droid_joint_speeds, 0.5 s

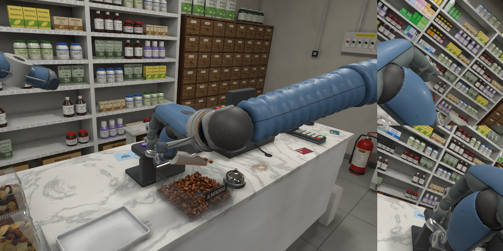R joints 97 43 71 114 19 77 -71, 812 -240 205, 51 -4 -86, 82 -29 50, 14, tips 26 54 198, 41 95 200, 11 92 199, -19 69 90. L joints 135 51 44 128 -4 40 12, 714 102 480, 45 -86 -25, -89 -41 -20, 154, tips 26 17 196, 37 -167 199, 7 -168 200, -22 -169 194. Torso joints 254. Camera 282 133 523, 69 -63 -34, -66 -75 7

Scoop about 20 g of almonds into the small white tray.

[-0.20, 0.29, 0.17, 0.09, -0.20, -0.30, 0.53, 1.00, 0.000, 0.000, 0.000, 0.000, 0.000, 0.000, 0.000, 0.000, 0.000, 0.000, 0.000, 0.000, 0.00, 0.00, 0.00, 0.00, 0.00, 0.00, 0.00, 0.00, 0.000, 0.000, 0.000, 0.000, 0.000, 0.000, 0.000, 0.000, 0.000, 0.000, 0.000, 0.000, 0.001]
